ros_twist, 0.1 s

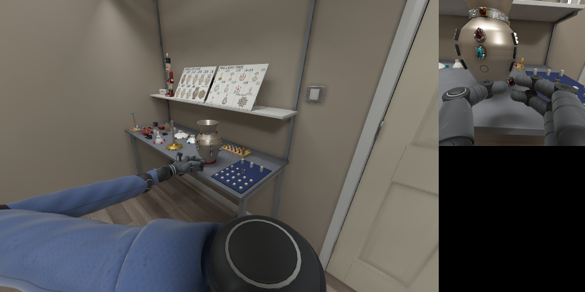R 456 -902 826, -45 -89 -6, -89 45 0, 8, tips 0 -19 159, 15 14 161, -15 9 159. Base. Head -72 22. Camera 84 -92 1284, 28 -88 -38, -95 -31 0

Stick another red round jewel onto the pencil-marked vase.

twist: {linear: {x: 0.146, y: -0.085, z: -0.016}, angular: {x: -0.80, y: 0.40, z: -0.25}}
gripper: {position: 0.000}
thumb: {thumb_x: 0.000, thumb_y: 0.000, thumb_z: 0.000}
index: {index_x: 0.000, index_y: 0.000, index_z: 0.000}
middle: {middle_x: 0.000, middle_y: 0.000, middle_z: 0.000}
cmd_vel: {linear: {x: 0.000, y: 0.000}, angular: {z: 0.00}}
head: {pan: 0.00, tilt: 0.00}
